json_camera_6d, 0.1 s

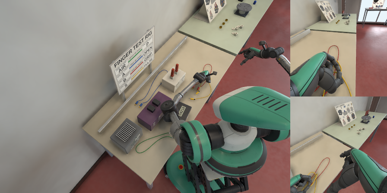R 676 -270 1246, -59 41 70, 20 -76 62, 72, tips 15 -12 123, 16 105 124, 6 44 74, -10 40 67, -22 39 60. L 509 -129 1390, 59 47 66, -9 85 -52, 0, tips 18 -38 107, 20 -51 108, 7 -45 63, -10 -43 55, -22 -42 51. Base. Camera 1185, -5 -53 -85
{"right": {"position": [0.676, -0.270, 1.246], "rotation": [-0.780, -0.505, -0.369, 0.202, -0.761, 0.616], "gripper": 0.072, "thumb": [0.015, -0.012, 0.123], "index": [0.016, 0.105, 0.124], "middle": [0.006, 0.044, 0.074], "ring": [-0.010, 0.040, 0.067], "little": [-0.022, 0.039, 0.060]}, "left": {"position": [0.509, -0.129, 1.390], "rotation": [0.801, -0.247, -0.545, -0.094, 0.847, -0.523], "gripper": 0.000, "thumb": [0.018, -0.038, 0.107], "index": [0.020, -0.051, 0.108], "middle": [0.007, -0.045, 0.063], "ring": [-0.010, -0.043, 0.055], "little": [-0.022, -0.042, 0.051]}, "base": [0.000, 0.000, 0.000]}

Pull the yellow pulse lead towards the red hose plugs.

{"right": {"position": [0.675, -0.270, 1.245], "rotation": [-0.780, -0.505, -0.370, 0.201, -0.761, 0.616], "gripper": 0.072, "thumb": [0.015, -0.012, 0.123], "index": [0.016, 0.106, 0.124], "middle": [0.006, 0.044, 0.074], "ring": [-0.010, 0.040, 0.066], "little": [-0.021, 0.039, 0.059]}, "left": {"position": [0.517, -0.128, 1.412], "rotation": [0.811, -0.251, -0.528, -0.076, 0.850, -0.521], "gripper": 0.000, "thumb": [0.019, -0.049, 0.101], "index": [0.021, -0.041, 0.102], "middle": [0.007, -0.044, 0.063], "ring": [-0.010, -0.043, 0.056], "little": [-0.021, -0.042, 0.051]}, "base": [0.000, 0.000, 0.000]}
